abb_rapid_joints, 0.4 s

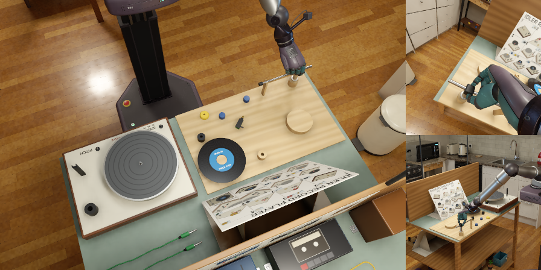R joints -79 75 -34 79 20 4 59, 447 511 109, -1 26 -97, 100 5 0, 8, tips 15 30 124, 15 64 125, 7 44 65, -10 41 58, -21 41 52. Torso joints 908. Base. Camera 1055 -77 1161, -40 13 -91, 33 94 0
MoveAbsJ [-79.4,74.9,-33.9,78.9,20.3,3.5,59.2], vmax, fine, tool0;
g_MoveTo 8.5;
Set_thumb [15.2,30.3,124.0];
Set_index [15.1,63.5,125.0];
Set_middle [6.6,44.0,64.8];
Set_ring [-10.1,40.7,57.6];
Set_little [-21.5,40.7,52.3];
Set_torso [907.6];
Set_base [0.0,0.0,0.0];

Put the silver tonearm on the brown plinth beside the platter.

MoveAbsJ [-80.1,68.0,-35.1,83.1,19.3,6.2,57.7], vmax, fine, tool0;
g_MoveTo 0.0;
Set_thumb [17.1,49.2,117.5];
Set_index [18.4,45.1,118.7];
Set_middle [6.6,45.0,62.4];
Set_ring [-10.4,41.0,57.2];
Set_little [-21.2,41.1,51.0];
Set_base [0.0,0.1,0.0];
